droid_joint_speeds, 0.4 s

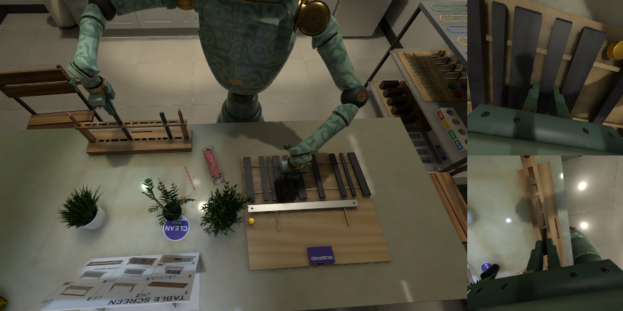R joints 82 64 -86 89 115 -99 -58, 480 -414 252, 1 0 -100, -92 -40 -1, 9. L joints 36 52 -63 87 80 -81 -100, 399 357 26, -1 2 -100, -39 92 2, 23. Torso joints 401. Base. Camera 899 243 1013, -46 -14 -88, -34 94 2

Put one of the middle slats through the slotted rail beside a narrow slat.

[-0.09, -0.03, 0.00, -0.04, -0.09, 0.12, -0.06, 1.00, 0.00, 0.00, 0.00, 0.00, 0.00, 0.00, 0.00, 1.00, 0.000, 0.000, 0.000, 0.000]
